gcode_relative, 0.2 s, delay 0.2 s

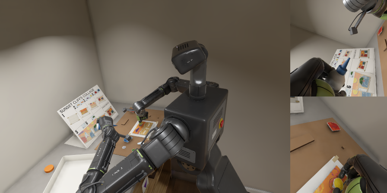R 503 -174 20, 1 1 -100, 51 -86 0, 12, tips 18 28 106, 17 64 108, 6 45 64, -10 42 58, -21 41 52. L 521 133 175, 75 -5 -66, -43 73 -54, 5, tips 15 -34 123, 20 -55 125, 4 -52 124, -12 -51 122, -27 -60 109. Base. Camera -222 634 769, 57 -69 -44, -80 -60 -9

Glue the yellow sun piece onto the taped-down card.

T1 G91 G1 X0.3 Y-1.4 Z-0.1 A0.0 B0.0 C0.0 S0.0
T2 G91 G1 X0.0 Y0.0 Z0.0 A0.0 B0.0 C0.0 S0.0
